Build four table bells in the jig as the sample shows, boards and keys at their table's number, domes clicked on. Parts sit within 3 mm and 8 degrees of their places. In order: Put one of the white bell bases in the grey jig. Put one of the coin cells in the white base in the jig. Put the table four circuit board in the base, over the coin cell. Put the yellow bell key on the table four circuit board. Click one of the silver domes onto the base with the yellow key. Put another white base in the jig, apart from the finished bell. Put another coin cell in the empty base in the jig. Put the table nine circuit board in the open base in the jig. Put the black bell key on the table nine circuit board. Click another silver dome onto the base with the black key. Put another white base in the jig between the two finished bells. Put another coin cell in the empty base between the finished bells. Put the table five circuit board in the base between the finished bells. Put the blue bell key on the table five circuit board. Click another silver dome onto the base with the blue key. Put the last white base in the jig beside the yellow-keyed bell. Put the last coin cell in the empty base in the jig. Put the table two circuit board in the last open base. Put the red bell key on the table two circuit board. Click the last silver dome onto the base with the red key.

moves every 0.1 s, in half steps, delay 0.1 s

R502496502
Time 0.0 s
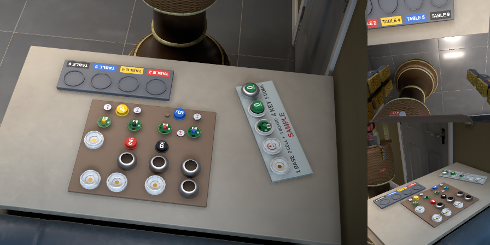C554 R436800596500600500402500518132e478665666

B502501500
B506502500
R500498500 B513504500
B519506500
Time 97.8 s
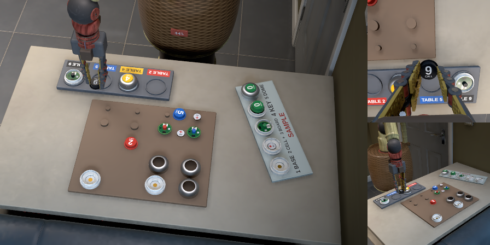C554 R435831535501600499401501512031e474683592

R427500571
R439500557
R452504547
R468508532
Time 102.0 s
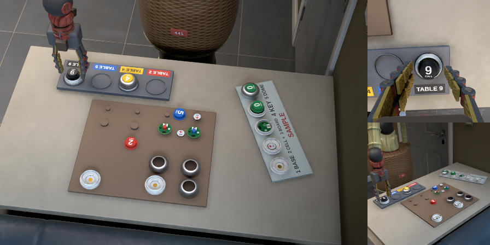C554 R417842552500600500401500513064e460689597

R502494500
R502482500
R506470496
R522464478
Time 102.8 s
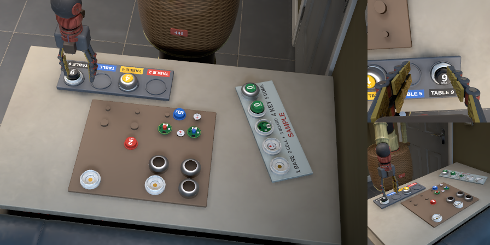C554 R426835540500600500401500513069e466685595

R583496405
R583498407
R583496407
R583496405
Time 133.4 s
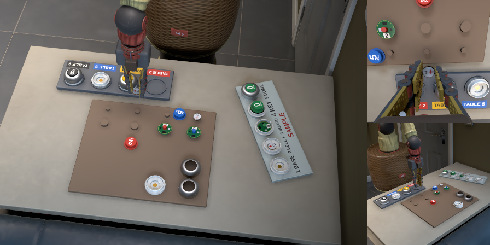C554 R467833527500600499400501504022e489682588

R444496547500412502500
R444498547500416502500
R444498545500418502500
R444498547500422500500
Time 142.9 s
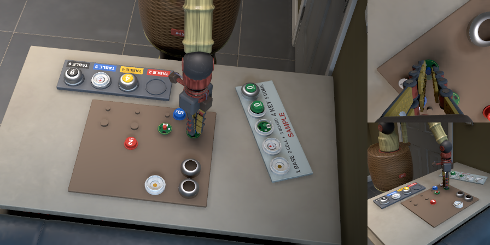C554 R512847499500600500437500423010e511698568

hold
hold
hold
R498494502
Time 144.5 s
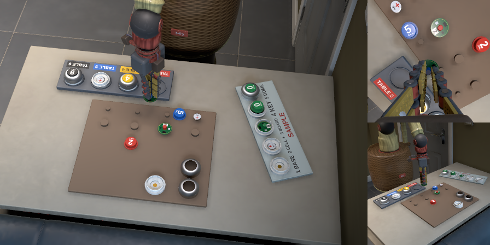C554 R476832523501600499437500423008e494682587

R395498573
R397498573
R405498567
R415500559
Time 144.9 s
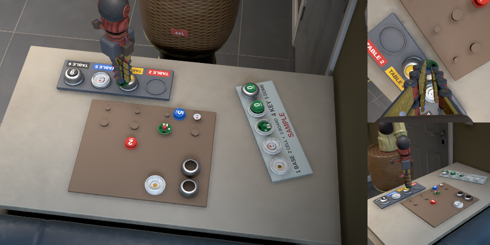C554 R455832538501600499437500423008e484680594

R429502549
R442506541
R460510528
R476512518
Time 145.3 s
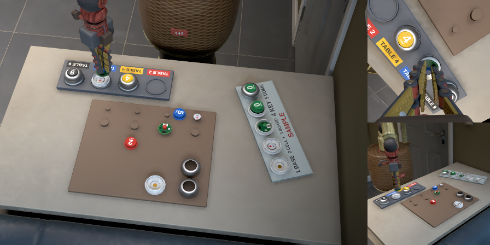C554 R440833547501600500436500423008e476680599

R490512508
R498508502
R502504500
hold
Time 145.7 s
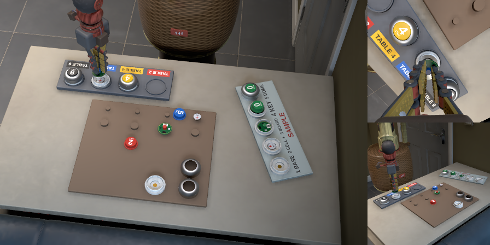C554 R438836549500600500437500423008e473682598

hold
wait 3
R504498502
hold
hold
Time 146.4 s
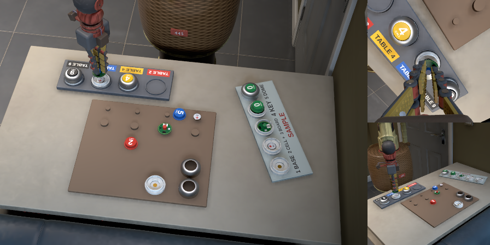C554 R438836548500600500437500423008e473682598

hold
R502502502
R502508502
R502516502
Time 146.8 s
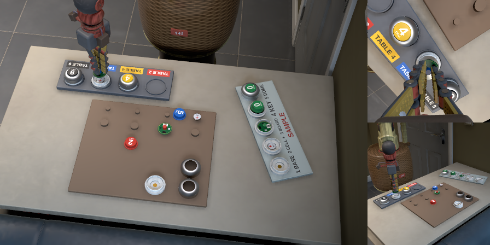C554 R438837549500600500437500423008e473682598

R502518502
R502518502
R502516502
R502512502
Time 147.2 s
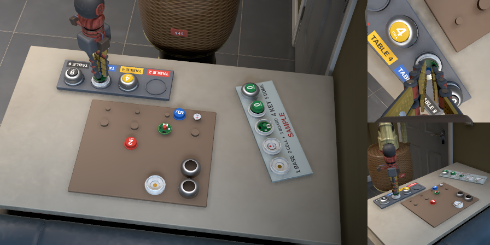C554 R438841548500600500437500423008e472684596

R502508502
R502504502
R502502502
R500500502
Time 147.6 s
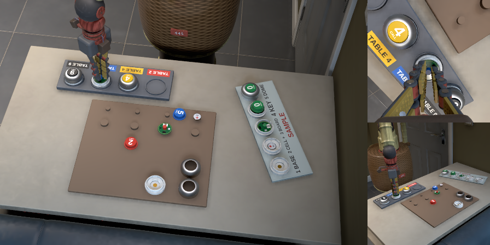C554 R438844549500600500437500423008e471686595

R500500502
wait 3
R502496502500500500536
hold
hold
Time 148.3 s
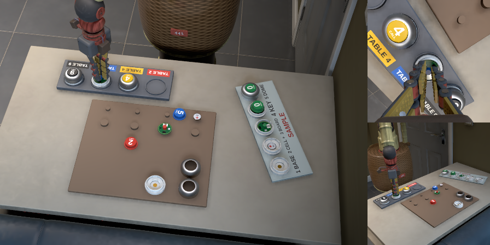C554 R438844549500600500437500423008e471686594

hold
hold
hold
hold
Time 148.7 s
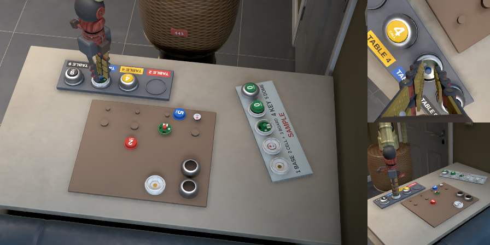C554 R438844549500600500437500423023e471686594

hold
hold
hold
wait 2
R504484500
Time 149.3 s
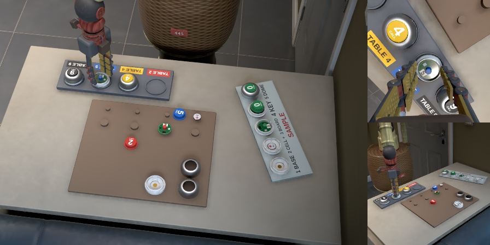C554 R438844549500600500437500423045e471686594

R508470498
R530460486
R558462473
R590472457
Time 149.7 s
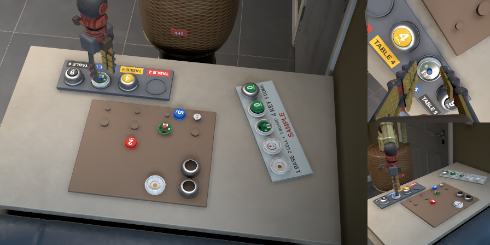C554 R442839547500600500437500423045e473683596

R607484445
R617494443
R619498441
R619498443
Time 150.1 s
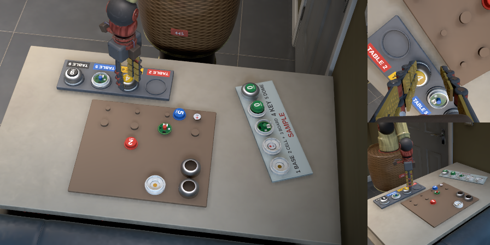C554 R465836535499600500436500423045e485681592

R615498443
R607498447
R595500453
R580502461
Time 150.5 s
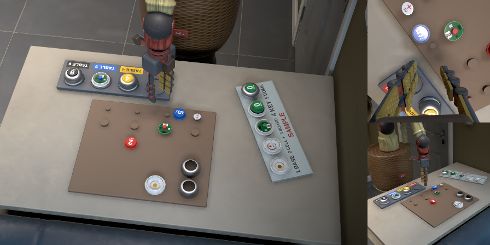C554 R488836524499600500437500423045e498683586

R564506469498502498500
R542510478
R526514488
R510512494
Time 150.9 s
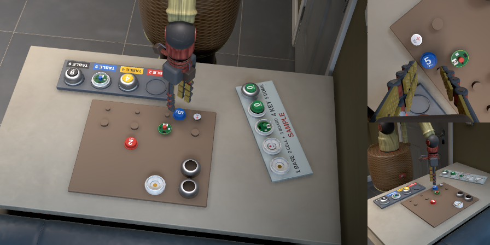C554 R500838517499600500436500423045e505685582

R502510498
hold
R498500504
hold
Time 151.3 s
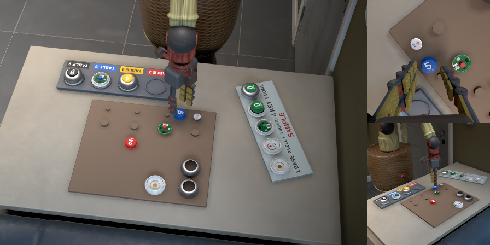C554 R501840517500600500436500423045e505687580

hold
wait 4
R496498502
hold
hold
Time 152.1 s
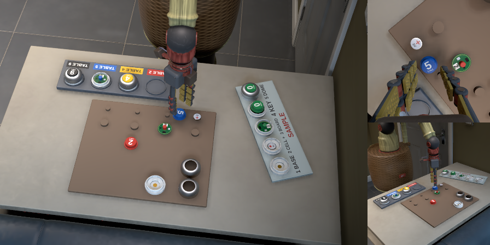C554 R501841517500600500436500423045e505687580

hold
R498502502
R498510502
R498518502
R498520502
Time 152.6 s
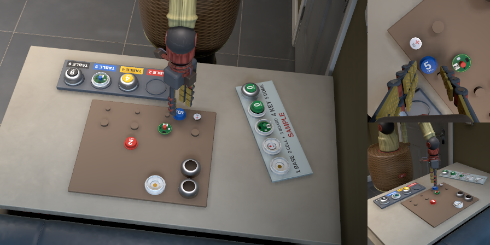C554 R501842517500600500436500423045e505688579

R498520502
R498518504
R498512504
R498506502
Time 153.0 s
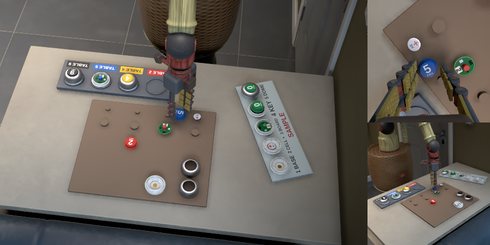C554 R501847517500600500436500423045e505691576

hold
R500500502
R500498502
hold
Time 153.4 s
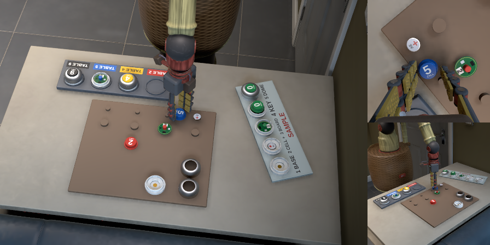C554 R501848517500600500436500423045e505692576

hold
R498496502500500500480
hold
hold
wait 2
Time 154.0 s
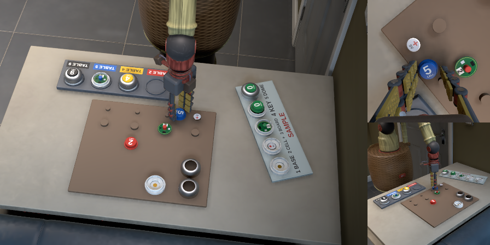C554 R501848517500600500436500423041e505692576

hold
hold
hold
R498498502500500500493
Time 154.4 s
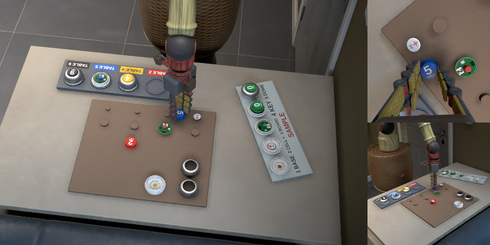C554 R501848517500600500436500423031e505692576

R498498502500500500504
R498490502
R498478502
R496458504500504500500
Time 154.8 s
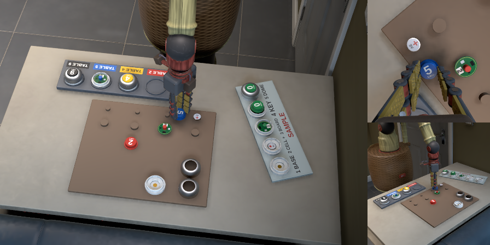C554 R501847517500600500436500423031e505692576

R492436506500510500500
R470428518500520500500
R436434535500532500500
R407454549500546498500
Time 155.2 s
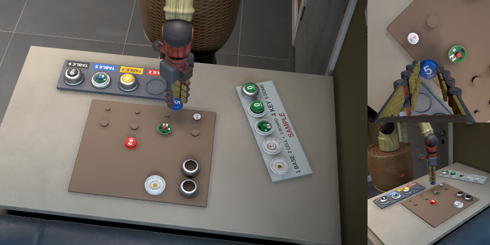C554 R497835519500600499428499430031e504684583

R395476555500556500500
R391494559502562500500
R391498557502566502500
R391498557502570502500
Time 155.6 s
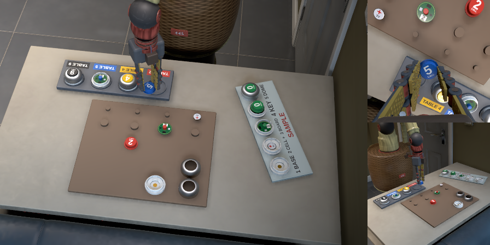C554 R475831530501600499406501465031e494679591

R391498559502572502500
R397500557502570502500
R405500551502568502500
R418502545502562502500
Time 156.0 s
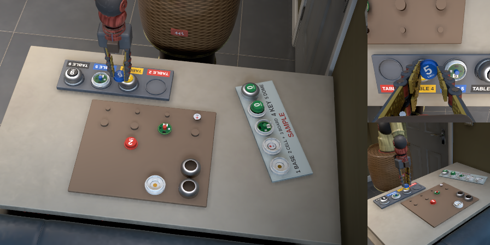C554 R453831542501600500401501515031e483678597

R432504537500556502500
R450508527500546502500
R468512518502536502500
R484512510502524502500
